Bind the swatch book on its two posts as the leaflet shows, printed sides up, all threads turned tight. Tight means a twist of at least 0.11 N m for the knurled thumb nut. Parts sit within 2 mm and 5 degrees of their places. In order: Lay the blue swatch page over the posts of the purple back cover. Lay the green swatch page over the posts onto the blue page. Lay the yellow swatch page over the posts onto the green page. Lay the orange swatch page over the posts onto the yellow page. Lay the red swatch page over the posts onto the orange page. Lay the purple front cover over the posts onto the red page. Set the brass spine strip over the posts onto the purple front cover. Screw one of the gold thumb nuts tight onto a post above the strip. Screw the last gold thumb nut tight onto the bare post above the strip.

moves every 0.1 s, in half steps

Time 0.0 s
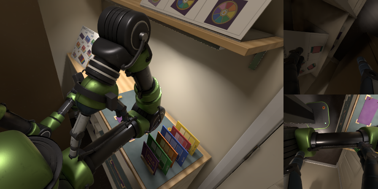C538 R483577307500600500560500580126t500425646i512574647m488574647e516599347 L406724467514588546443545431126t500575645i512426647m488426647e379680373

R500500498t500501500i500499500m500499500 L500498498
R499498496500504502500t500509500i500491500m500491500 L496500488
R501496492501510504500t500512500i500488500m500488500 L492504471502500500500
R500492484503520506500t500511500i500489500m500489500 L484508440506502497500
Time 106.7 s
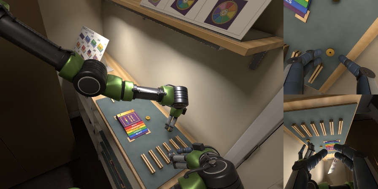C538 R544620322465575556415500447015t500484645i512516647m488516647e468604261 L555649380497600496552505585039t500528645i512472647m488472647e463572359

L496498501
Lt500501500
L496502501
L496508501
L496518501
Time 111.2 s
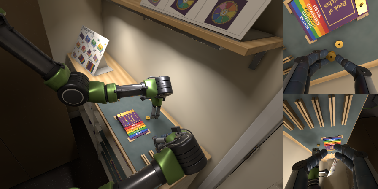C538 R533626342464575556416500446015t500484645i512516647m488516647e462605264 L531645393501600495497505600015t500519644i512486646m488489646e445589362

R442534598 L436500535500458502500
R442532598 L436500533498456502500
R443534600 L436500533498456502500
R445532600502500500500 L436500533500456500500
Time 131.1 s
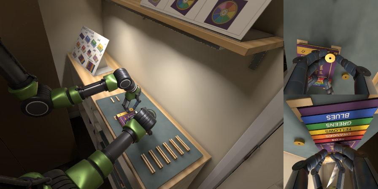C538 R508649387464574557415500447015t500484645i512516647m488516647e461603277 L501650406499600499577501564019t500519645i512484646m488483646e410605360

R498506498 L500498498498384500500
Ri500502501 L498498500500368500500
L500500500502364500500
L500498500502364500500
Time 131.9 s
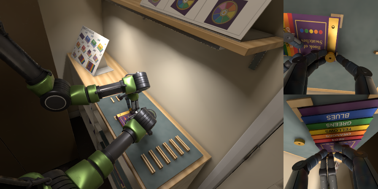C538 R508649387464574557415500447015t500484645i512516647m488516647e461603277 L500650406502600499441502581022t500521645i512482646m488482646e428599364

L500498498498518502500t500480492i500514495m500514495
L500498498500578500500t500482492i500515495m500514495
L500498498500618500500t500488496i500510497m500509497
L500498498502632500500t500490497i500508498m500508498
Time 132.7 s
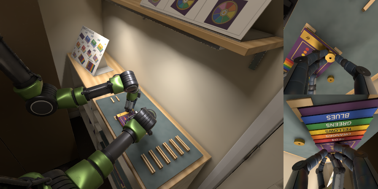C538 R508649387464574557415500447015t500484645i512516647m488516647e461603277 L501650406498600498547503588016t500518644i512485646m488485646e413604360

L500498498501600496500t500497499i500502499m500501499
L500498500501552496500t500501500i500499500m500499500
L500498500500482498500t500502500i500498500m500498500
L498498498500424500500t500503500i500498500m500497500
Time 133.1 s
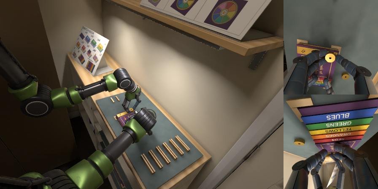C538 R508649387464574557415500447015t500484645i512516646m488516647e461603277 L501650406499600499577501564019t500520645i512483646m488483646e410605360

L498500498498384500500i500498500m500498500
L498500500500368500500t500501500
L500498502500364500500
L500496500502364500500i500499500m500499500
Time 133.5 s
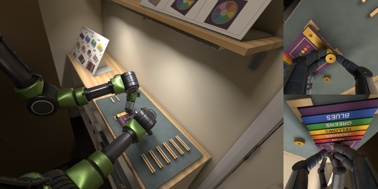C538 R508649387464574557415500447015t500484645i512516646m488516647e461603277 L500650405500600497514503599023t500522645i512482646m488482646e417603360

L500498500500366500500t500499500i500498500m500498500
L498498498500368502500t500499501i500501501m500501501
L498498500500402502500t500497501
Lt500500501i500501500m500501500
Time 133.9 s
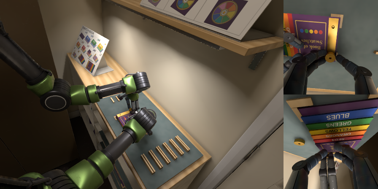C538 R508649387464574557415500447016t500484645i512516646m488516647e461603277 L500650406502600499441502581022t500521645i512481647m488481647e428599364

Ri500502501 L500498498500518502500t500492498i500507498m500506498
Ri500502501 L500498498498578500500t500499499i500502499m500501499
L500500498500618500500t500496499i500504499m500503500
L500498500500632500500t500495499i500504499m500503500
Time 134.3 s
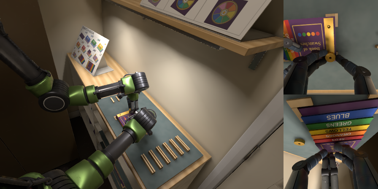C538 R508649387464574557415500447016t500484645i512516646m488516647e461603277 L501650406501600498459502591019t500519645i512483646m488484646e424601362

L500498498502636500500t500493498i500505499m500504499
L500498498502636500500
L500498498502636498500m500504499
L500498500502632498500t500496498i500502499m500502499
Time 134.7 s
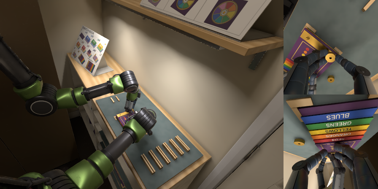C538 R508649387464574557415500447016t500484645i512516646m488516647e461603277 L501650405498600498547503588017t500518645i512485646m488485646e413604360

L500498500501600496500t500498500i500501500m500501500
Lt500501500i500499500m500499500
Lt500502500i500498500m500498500
Ri500503502 L500498498500504498500t500503500i500497500m500497500
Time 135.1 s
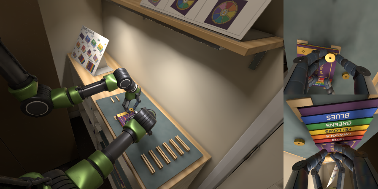C538 R508649387464574557415500447015t500484645i512516646m488516647e461603277 L501649406499600499580501560020t500520645i512483647m488483646e409605360

Lt500503500i500497500m500497500
Lt500502500
Li500497500m500498500
L498500500500498500500m500498500
L498500500500464500500
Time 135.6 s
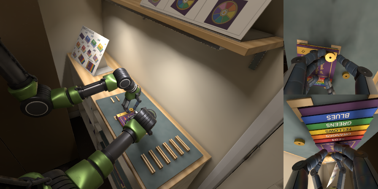C538 R508649387464574557415500447016t500484645i512516647m488516647e461603277 L501649406500600499580501560026t500522645i512480647m488480646e409605360

L498500500498420500500
L500500498498382500500
L500498500500368500500
L500498500502364500500
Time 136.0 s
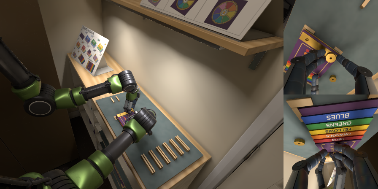C538 R508649387464574557415500447015t500484645i512516647m488516647e461603277 L500650405500600497544502590026t500522645i512479647m488479646e414604360

L500498500500364502500
L498498500500364502500
L498498500500368502500t500498500i500502500m500502500
L498498500500402502500
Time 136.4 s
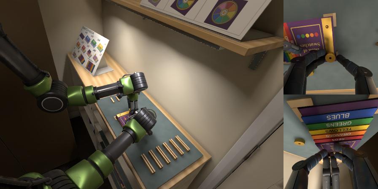C538 R508649387464574557415500447016t500484645i512516647m488516647e461603277 L500650406502600499455502589026t500522645i512479647m488479646e426600363

Lt500491497i500507498m500507498
L498498498498518502500t500499500i500501500m500501500
L500498498500578500500t500492497i500507498m500507498
L500498498500618500500t500486495i500511497m500510497
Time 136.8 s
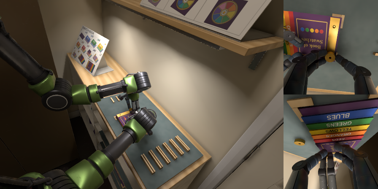C538 R508649387464574557415500447016t500484645i512516647m488516647e461603277 L500650406502600499444502582019t500519645i512482646m488483646e427599363

L500498498502632500500t500484494i500512496m500511496
L500498498502634500500
Ri500503501 L500498498502636500500t500487495i500509497m500508497
L500498498502636498500t500489496i500507498m500507498
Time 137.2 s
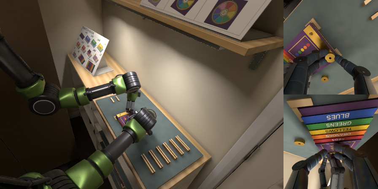C538 R508649387464574557415500447016t500484645i512516647m488516647e461603277 L501650406499600498518502598015t500517644i512485646m488485645e416604360

L500498498502632498500t500491497i500506498m500505498
L500496498501598496500t500496499i500503499m500502499
Lt500501500i500500499m500499500
Ri500502501 L500498498500484498500t500502500i500498500m500498500
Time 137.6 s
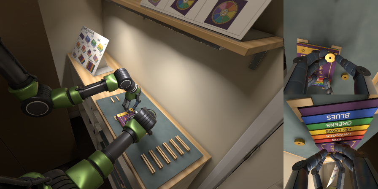C538 R508649387464574557415500447016t500484645i512516646m488516647e461603277 L501650406499600499579501561017t500518645i512484646m488484645e409605360

L498498498498424500500t500502500i500498500m500498500
L498498500498384500500
L498498500500368500500
L500498500502364500500
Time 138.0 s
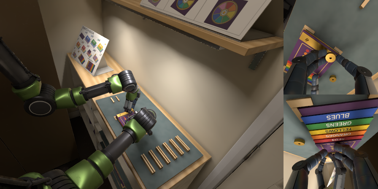C538 R508649387464574557415500447016t500484645i512516646m488516647e461603277 L500650406500600497534503594022t500521645i512482646m488482646e414604360

L500498500502364500500
L498498500500364500500
L498498500500368502500t500499501i500501501m500500501
L498498500500402502500t500498500i500501500m500501500
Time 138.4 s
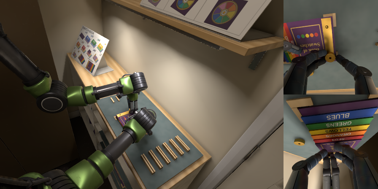C538 R508649387464574557415500447016t500484645i512516646m488516647e461603277 L500650406502600498464502593021t500520645i512482646m488482646e425600363

Lt500500501i500500501m500500501
Ri500502502 L500500498498518500500t500496499i500503499m500502500
L500500498498578500500t500491497i500507498m500506498
L500500498500618500500
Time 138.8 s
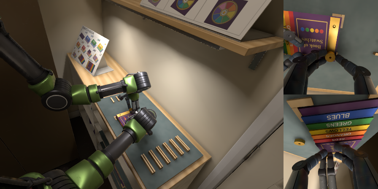C538 R508649387464574557415500447016t500484645i512516647m488516647e461603277 L500650406502600498451502587018t500518645i512483646m488483646e426599363

L500498498502632500500t500494498m500504499
L500498498502634500500t500494498
L500498498502636500500t500493498
Ri500503501 L500498498502636498500m500504499
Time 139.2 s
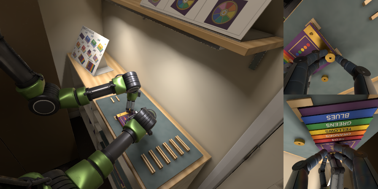C538 R508649387464574557415500447015t500484645i512516647m488516647e461603277 L501650406500600498518502598017t500518645i512484646m488484646e416604360

L500498498502634498500t500494498i500504499m500503499
L500498500502600498500t500497499i500502499m500501499
L500498500502552498500t500501500i500499500m500499500
L500498500500482498500t500502500i500498500m500498500
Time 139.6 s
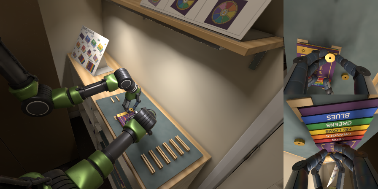C538 R508649387464574557415500447015t500484645i512516647m488516647e461603277 L501650406498600499579502561018t500519645i512484646m488484646e410605360

L498498498500424498500t500503500i500497500m500497500
L498498498500384498500i500498500m500498500
L500498500500368498500
L500498500500364500500
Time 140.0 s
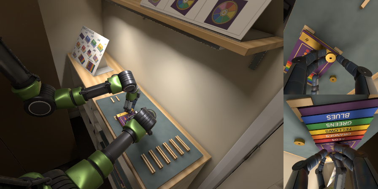C538 R508649387464574557415500447015t500484645i512516647m488516647e461603277 L500650405500600498544502590023t500521645i512481646m488481646e414604360

L500498500500364500500i500498500m500499500
L498498500500364502500m500498500
L498498500500368502500t500499501i500502501m500501501
L498498500500402502500t500499500i500502500m500501500
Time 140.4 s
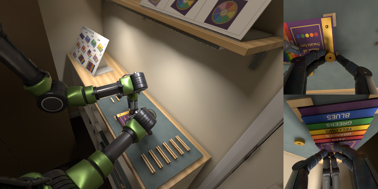C538 R508649387464574557415500447015t500484645i512516647m488516647e461603277 L500650406502600498464502593024t500521645i512480646m488480646e425600363

Lt500492497i500507498m500507498
L500498498498518502500t500499500i500501500m500501500
L500498498498578500500t500493498i500507498m500505499
L500498498500618500500t500490497i500509497m500506498
